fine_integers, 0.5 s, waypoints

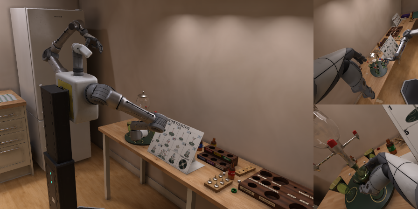R 555 24 909, 23 91 -35, 97 -26 -2, 47, tips 13 19 134, 26 84 136, 7 81 135, -11 46 60. L 344 354 1523, -9 -15 -98, -85 53 0, 99, tips 9 6 133, 26 -109 135, 7 -109 135, -11 -44 72. Base. Camera -669 -1614 1782, 62 72 -30, 76 -64 3
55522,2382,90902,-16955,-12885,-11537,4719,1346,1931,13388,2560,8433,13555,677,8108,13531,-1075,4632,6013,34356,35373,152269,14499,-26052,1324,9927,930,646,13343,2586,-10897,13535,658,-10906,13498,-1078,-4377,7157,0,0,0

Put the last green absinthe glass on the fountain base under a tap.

55469,2305,90413,-16965,-12889,-11541,4903,1342,1810,13390,2588,8522,13551,708,8207,13528,-1071,4591,6026,34315,35337,152288,14504,-26063,1324,9949,883,708,13342,2591,-10901,13533,663,-10887,13499,-1078,-4377,7167,15,-10,-5
